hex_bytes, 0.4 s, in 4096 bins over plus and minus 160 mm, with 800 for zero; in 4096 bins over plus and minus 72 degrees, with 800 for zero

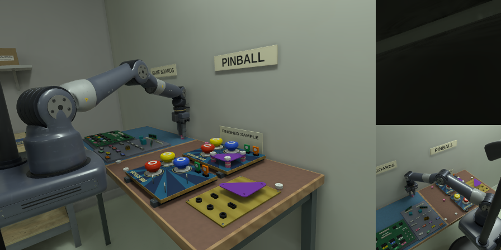R -57 299 1199, 0 100 -1, 58 0 -81, 29. Base. Camera 312, -2 21 98, 100 9 0

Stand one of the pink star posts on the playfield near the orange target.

7F980285080B8007FFFF6800800800
